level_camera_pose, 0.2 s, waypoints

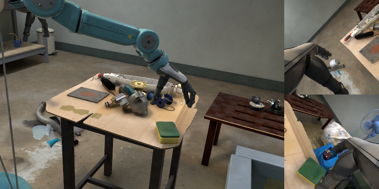R 122 344 772, 0 100 -1, 99 0 12, 96, tips 15 -12 123, 21 106 124, 4 106 125. L -403 226 1052, 0 100 0, -37 0 -93, 96, tips 15 12 123, 21 -106 124, 4 -106 125. Camera 479, 3 39 92, 100 -8 0
R530586443500600499599500512096t500500500i500500500m500500500 L399556513500600500463500407096t500500500i500500500m500500500

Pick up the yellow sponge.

R530591443500600500599500512096 L399561513
